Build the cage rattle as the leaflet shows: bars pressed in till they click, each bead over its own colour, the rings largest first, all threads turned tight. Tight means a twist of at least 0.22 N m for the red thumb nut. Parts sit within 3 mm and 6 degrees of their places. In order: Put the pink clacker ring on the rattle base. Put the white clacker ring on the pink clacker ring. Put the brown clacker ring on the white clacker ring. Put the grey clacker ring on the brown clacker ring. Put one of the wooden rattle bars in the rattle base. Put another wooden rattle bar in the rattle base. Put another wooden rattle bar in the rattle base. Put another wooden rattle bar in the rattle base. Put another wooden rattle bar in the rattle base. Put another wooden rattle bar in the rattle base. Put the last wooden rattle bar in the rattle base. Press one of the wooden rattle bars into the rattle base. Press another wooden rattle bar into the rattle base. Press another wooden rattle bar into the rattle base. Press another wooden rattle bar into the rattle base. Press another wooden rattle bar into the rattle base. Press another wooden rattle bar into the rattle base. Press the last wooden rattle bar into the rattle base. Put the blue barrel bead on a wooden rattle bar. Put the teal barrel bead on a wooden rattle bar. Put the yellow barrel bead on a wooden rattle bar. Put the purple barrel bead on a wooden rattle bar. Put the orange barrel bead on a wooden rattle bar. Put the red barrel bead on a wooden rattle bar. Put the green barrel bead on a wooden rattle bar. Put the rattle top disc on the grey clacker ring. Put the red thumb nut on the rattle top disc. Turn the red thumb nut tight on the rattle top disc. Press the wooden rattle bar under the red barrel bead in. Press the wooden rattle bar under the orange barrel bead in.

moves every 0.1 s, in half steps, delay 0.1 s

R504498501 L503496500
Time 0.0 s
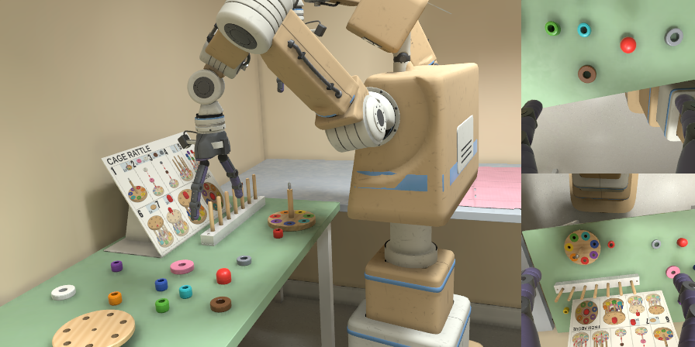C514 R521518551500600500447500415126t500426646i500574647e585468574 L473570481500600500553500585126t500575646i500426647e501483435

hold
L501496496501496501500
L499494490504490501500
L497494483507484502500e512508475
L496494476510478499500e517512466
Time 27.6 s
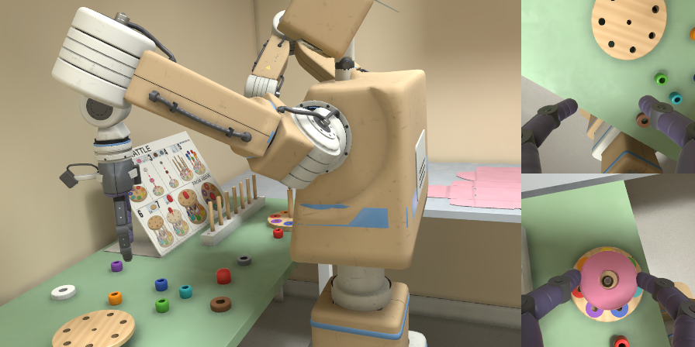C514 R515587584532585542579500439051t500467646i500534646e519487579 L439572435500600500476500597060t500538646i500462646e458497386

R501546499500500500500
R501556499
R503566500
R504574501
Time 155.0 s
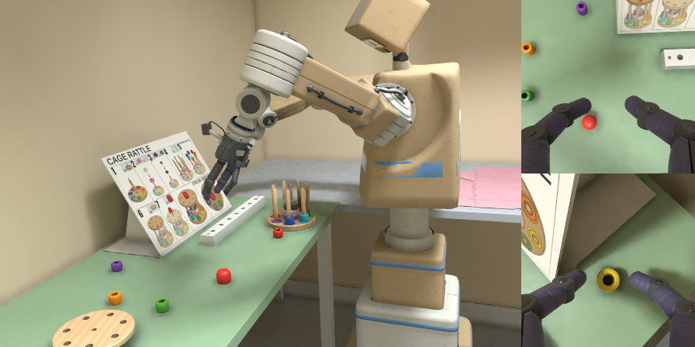C514 R460610646451585480462500592042t500470646i500529647e549532651 L468572510454587519538500593032t500525646i500476647e507502445

hold
R503512500
R503526500
R504534499
R504528501
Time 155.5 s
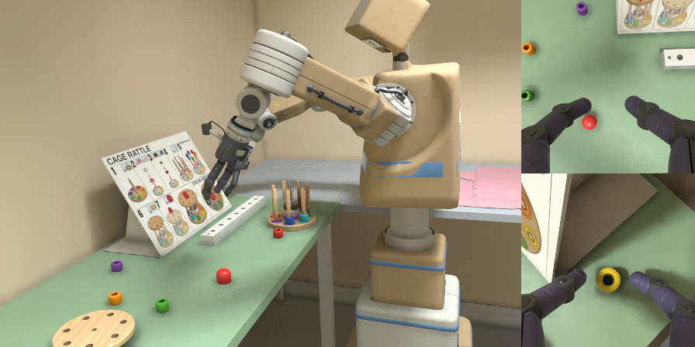C514 R459614646451585480462500592042t500470646i500529647e548536649 L468572510454587519538500593032t500525646i500476647e507502445

R506518500
hold
hold
hold
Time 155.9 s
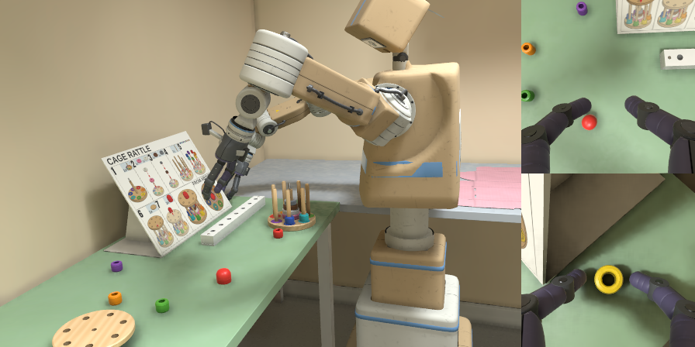C514 R459618646451585480462500592042t500470646i500529647e548538649 L468572510454587519538500593032t500525646i500476647e507502445

Rt500511500i500488500
hold
Rt500508500i500492500
Rt500503499i500494498
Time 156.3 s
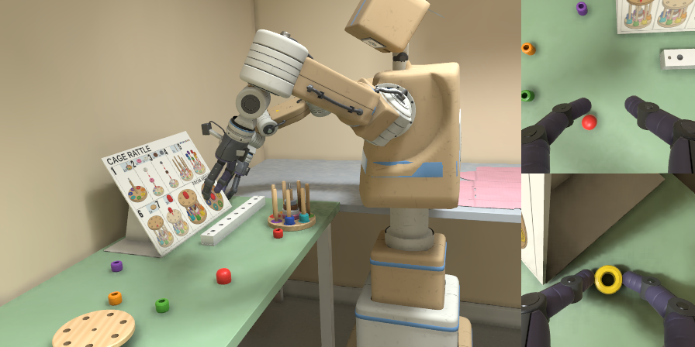C514 R459618646451585480462500592024t500479646i500521647e548538649 L468572510454587519538500593032t500525646i500476647e507502445

Rt500506498i500490496
Rt500508497i500487495
R507476504i500489496
R511438509t500509497i500488496
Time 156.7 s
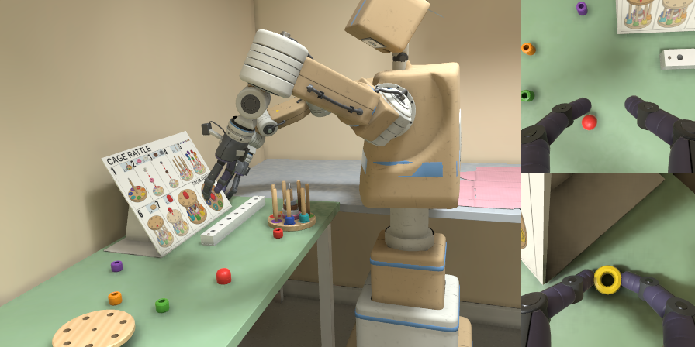C514 R460617646451585480462500592022t500480646i500519646e548537649 L468573510454587519538500593032t500525646i500476647e507502445

R528416498500498500500
R558420471499496499500
R580432450499492499500e553416554
R590442435499482499500
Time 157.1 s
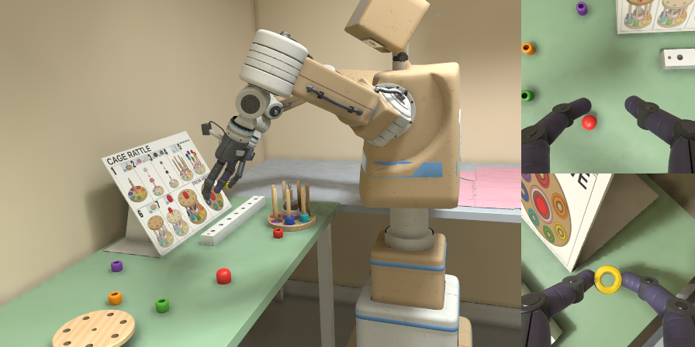C514 R469601641451584479459500591022t500480646i500519646e557520660 L468572510454587519538500593032t500525646i500476647e507502445

R594454428499476499500
R594458425499476499500
R593460423499478499500
R594462422500480497500
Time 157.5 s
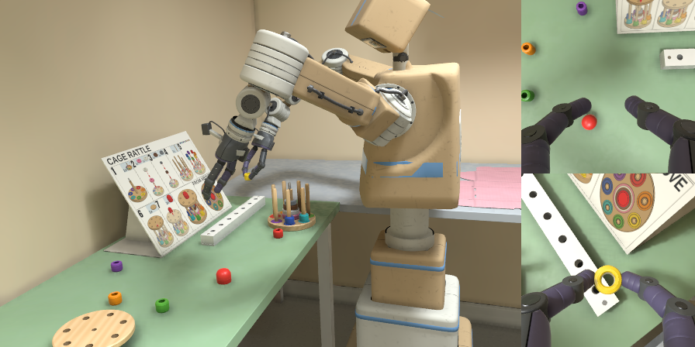C514 R488592626454584471446499584022t500480646i500519646e567509667 L468572510454587519538500593032t500525646i500476647e507502445

R596464421500480497500
R594464419497480497500
R593466421497480497500
R596470421499478499500e514468492
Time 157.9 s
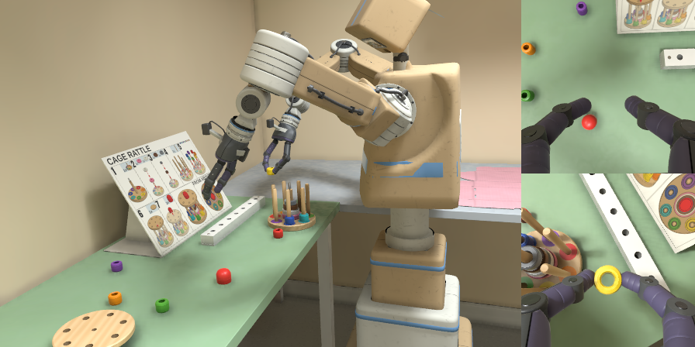C514 R508585609459584465435500576022t500480646i500519646e573502668 L468572510454587519538500593032t500525646i500476647e507502445

R587486429500480497500
R573512440500484497500
R551524458
R526516481
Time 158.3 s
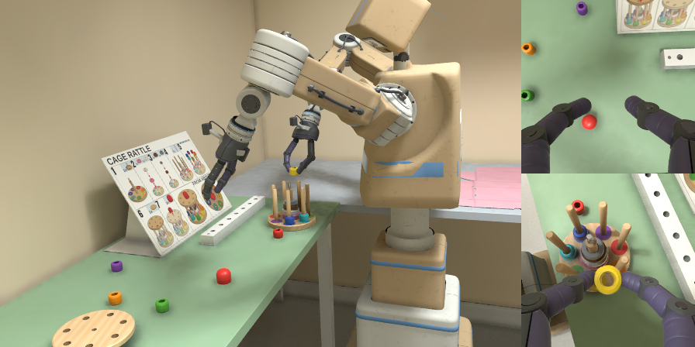C514 R522586597464585462427500569022t500480646i500519646e572499666 L468572510454587519538500593032t500525646i500476647e507502446

R509502494
hold
hold
R500504500
R499512499
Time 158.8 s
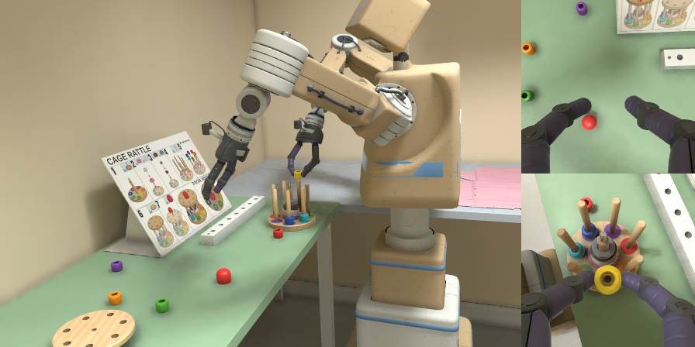C514 R523586596464585461427500569022t500480646i500519646e571500666 L468572510454587519538500593032t500525646i500476647e507502446

R501518499
R503522500
R503534500
R503546500
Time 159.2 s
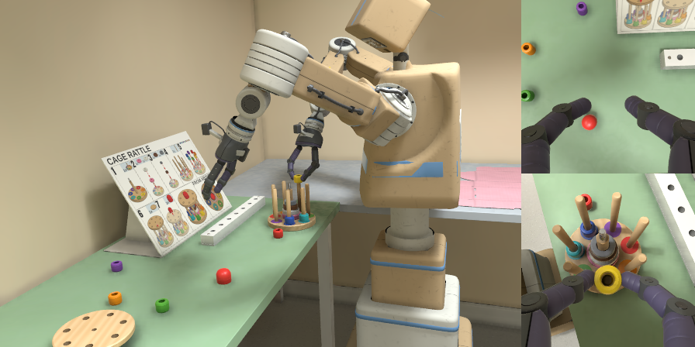C514 R523591596464585461427500569022t500480646i500519646e568504666 L468572510454587519538500593032t500525646i500476647e507502446

R503556500e479542504
R503560500e477544500
R501558501
R503558503
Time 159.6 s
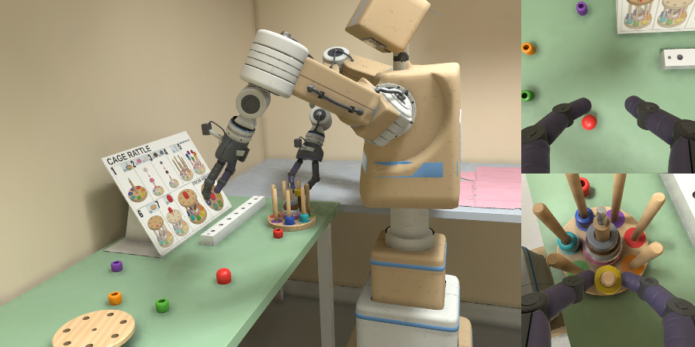C514 R523603595464585461427501568022t500480646i500519646e564514666 L468572510454587519538500593032t500525646i500476647e507502446

R504548501
R503536500t500507498i500491498
R503518500t500502499i500497499
Rt500499500i500501500
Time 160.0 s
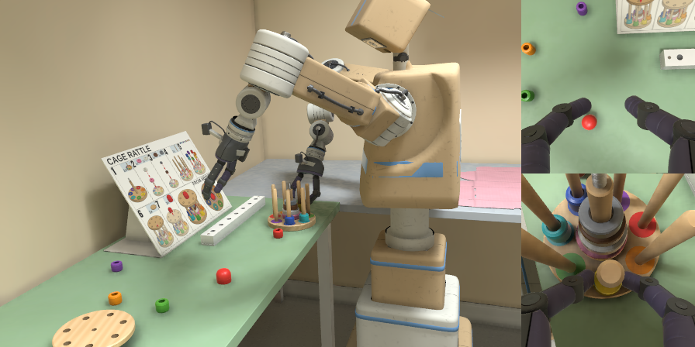C514 R523613595464585461427501568022t500480646i500520646e562521666 L468572510454587519538500593032t500525646i500476647e507502446

Rt500496500i500503500
R503498500
hold
Rt500499500i500502500
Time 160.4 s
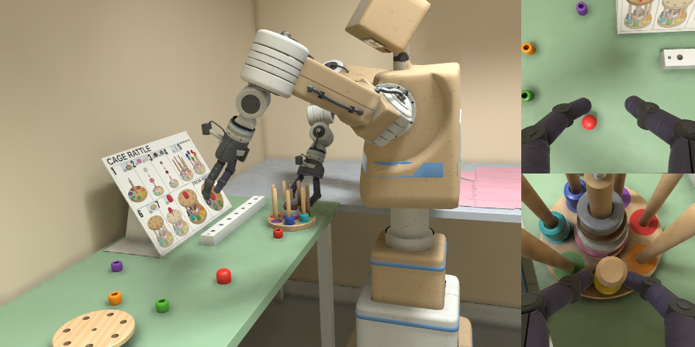C514 R523613596464585461427500569029t500477646i500522646e562521666 L468572510454587519538500593032t500525646i500476647e507502446

Rt500499500
hold
Ri500501500
hold
R501492501 L499498499t500505500i500495500
R501468501 L476512495500498500500
R503438500 L449526491500494500500
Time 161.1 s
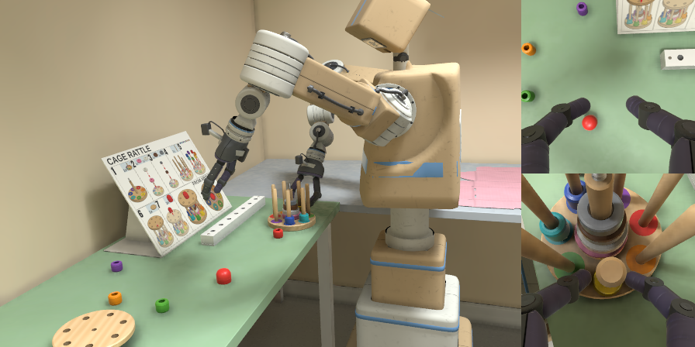C514 R523611596464585461427500569032t500475646i500524646e563519666 L466574509454587519537500593039t500528646i500472647e506504445

R503420500 L425540483501490501500
R503412500e527428496 L408548480500490503500
R503412500e531428495 L403554483500490503500
R503410503e538434496 L398554490501488504500
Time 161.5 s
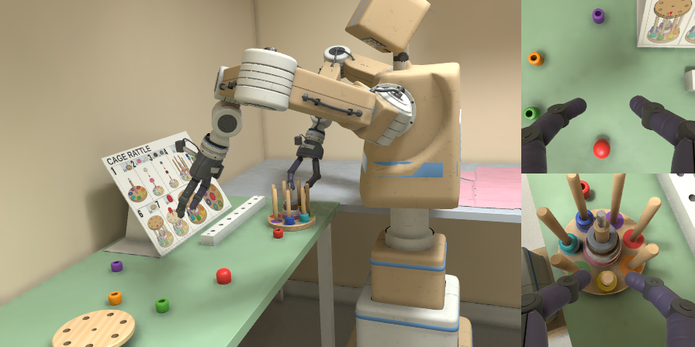C514 R523593596464585461427500569032t500475646i500524646e568505666 L447584506453587515531500595042t500529646i500471647e501510448

R504414516e549446508 L401554499501488504500
R507418533500502500500e559458518 L401554510500488506500
R509430555500514500500e569468525 L404552521500488506500
R512440575499532499500e577476528 L402554531501488504500
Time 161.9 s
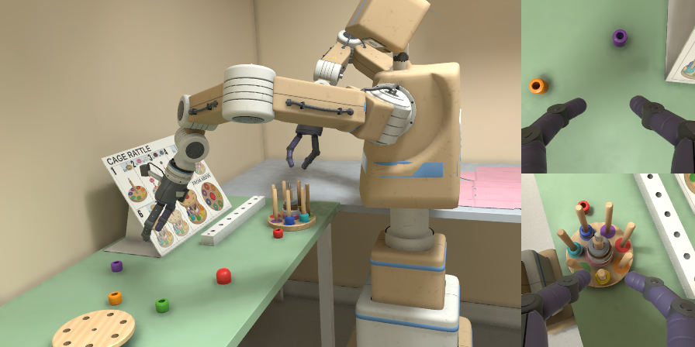C514 R523577602462585463430500572032t500475646i500524646e581495669 L426596507451586511522501597042t500529646i500471647e493516460

R516454594500554497500e577480522 L408552540501490504500
R518464605500570497500e571480515 L413550548500490506500
R518472616500576497500e566486514 L424546551500490506500
R518478619503572497500e552502516 L440534547501492504500
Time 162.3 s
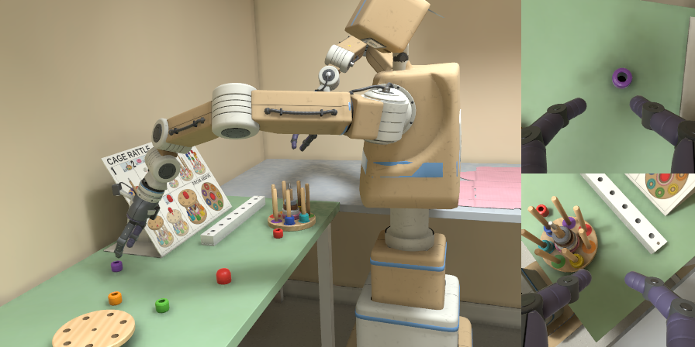C514 R526569624451585482468502595032t500475646i500524646e597491674 L408607516449586507515501599042t500529646i500471647e487527483

R518484619503568497500e541516519 L467518529501496504500
R518486619503566497500e528522520 L490504513501498504500
R517488618503566497500e517518514
R515494613503566497500e506508506
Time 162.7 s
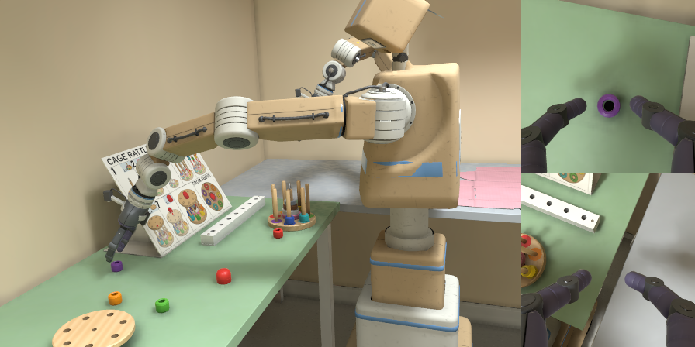C514 R529566649449586506515502599032t500475646i500524646e606496678 L403610520448585507513500599042t500529646i500471647e487532491

R510520588503550497500
R508542554503526497500
R505536526503512500500
hold
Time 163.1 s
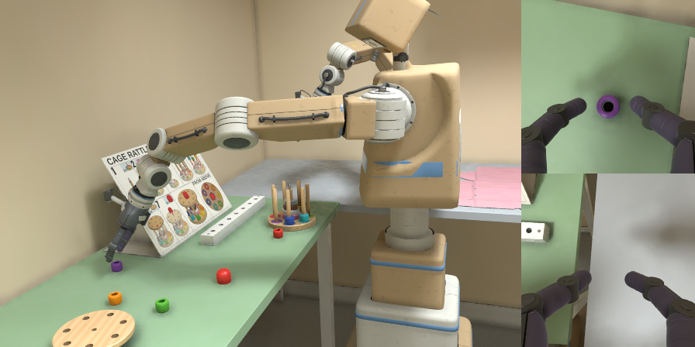C514 R531572663454587518538501593032t500475646i500524646e606499680 L403610520448585507513500599042t500529646i500471647e487532491

hold
R501496499
hold
hold
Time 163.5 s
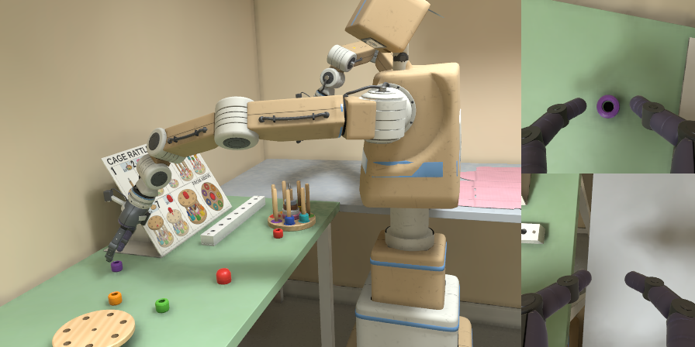C514 R531572663453586519538500592032t500475646i500524646e605499680 L403610520447585507513500599042t500529646i500471647e487532491

R501498499
R500498497
L506496497
hold
hold
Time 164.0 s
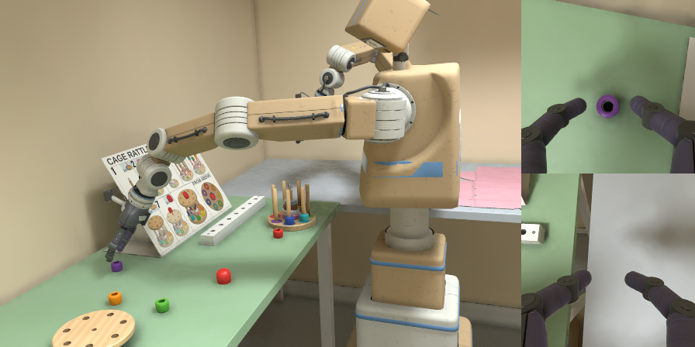C514 R531573663453586519538500592032t500475646i500524646e605499680 L403610520447585507513500599042t500529646i500471647e487532491

hold
L504512499
L503528497
L503534497
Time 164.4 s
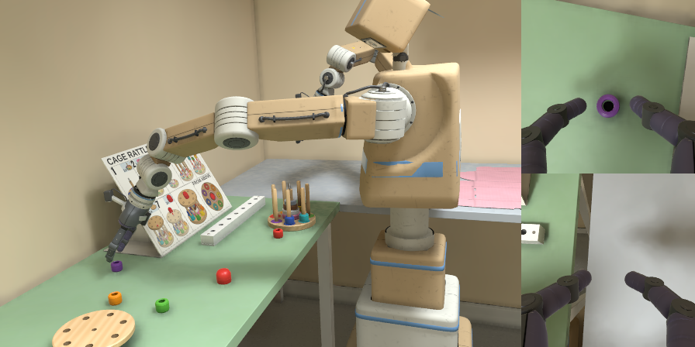C514 R531573663453586519538500592032t500475646i500524646e605499680 L403612520448585507513500599042t500529646i500471647e487534492

L503530497
L504518499
hold
hold
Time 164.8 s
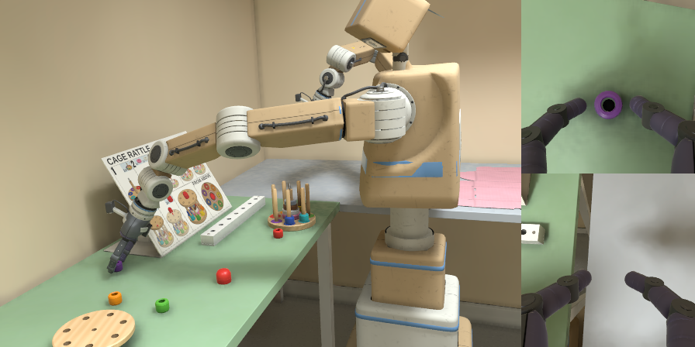C514 R531573663453586519538500592032t500475646i500524646e605499680 L403617520448585507513500599042t500529646i500471647e487537493

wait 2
Lt500495500i500506500
Lt500489500i500512500
Lt500489500i500512500
Lt500498500i500505499
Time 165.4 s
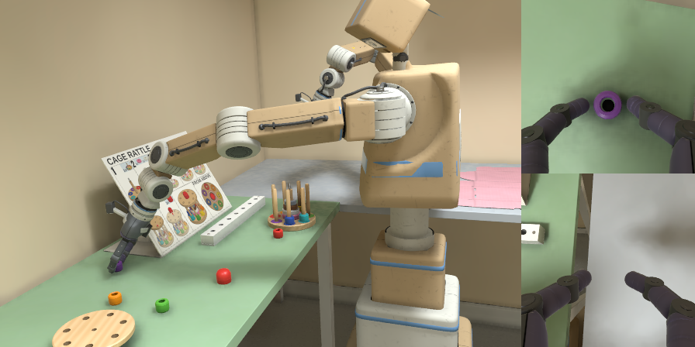C514 R531573663453586519538500592032t500475646i500524646e605499680 L403617520447585507513500599027t500522646i500478647e487537493

Lt500496498i500508497
Lt500492497i500513495
L504490499i500511496
L506460497t500491497i500511496
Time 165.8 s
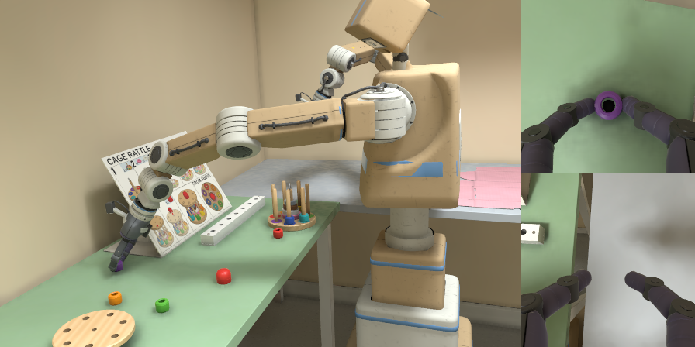C514 R531573663453586519538500592032t500475646i500524646e605499680 L403617520448585507513500599023t500520645i500481646e487537493

L509424497
L518394499
L533382502
L548388503504494496500
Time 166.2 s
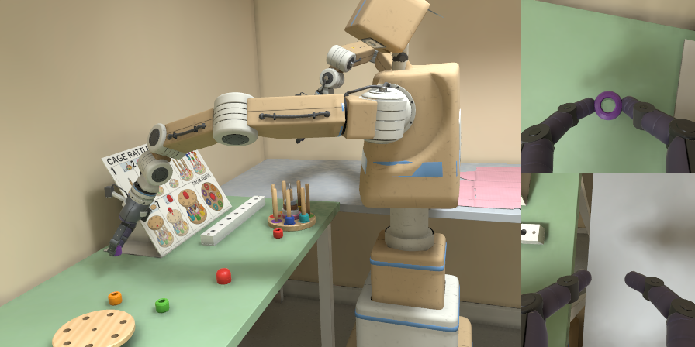C514 R531573663453586519538500592032t500475646i500524646e605499680 L405601520447584507513500599022t500520645i500481646e487523485

L559408506510484490500
L565430507523460481500
L566450508536436471500
L573464509541420465500
